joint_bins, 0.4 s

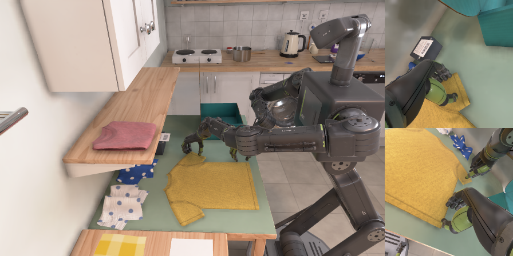R joints 40 49 -83 141 11 -94 87, 308 -142 855, -4 -1 -100, 100 -2 -4, 35, tips 15 24 123, 21 73 125, 4 75 125, -13 77 122, -28 79 109. L joints 75 -14 -102 50 56 -46 48, 540 -200 854, 0 1 -100, -83 55 1, 43, tips 15 -18 125, 21 -76 125, 4 -76 125, -13 -77 122, -27 -79 109. Torso joints 457. Base. Camera 489 863 1625, 5 -86 -51, -100 -4 -3

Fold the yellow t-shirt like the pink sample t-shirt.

124 127 123 127 115 128 130 117 128 128 128 128 128 128 128 128 128 128 128 128 128 128 128 119 127 141 122 120 126 116 117 128 128 128 128 128 128 128 128 128 128 128 128 128 128 128 128 128 128 128
